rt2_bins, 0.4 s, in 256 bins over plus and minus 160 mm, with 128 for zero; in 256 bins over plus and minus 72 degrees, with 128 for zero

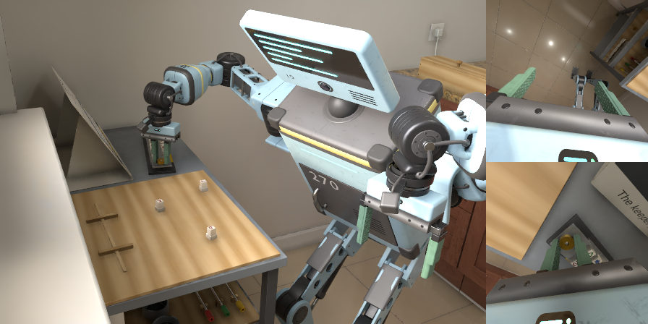R 306 -537 45, 1 -1 -100, 54 -84 1, 26. L 421 323 229, 0 0 -100, 0 -100 0, 110. Base. Camera 1056 626 697, -62 -66 -43, -74 68 3

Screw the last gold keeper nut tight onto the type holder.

0 128 128 127 128 128 128 160 128 128 128 128 128 128 0 128 128 128
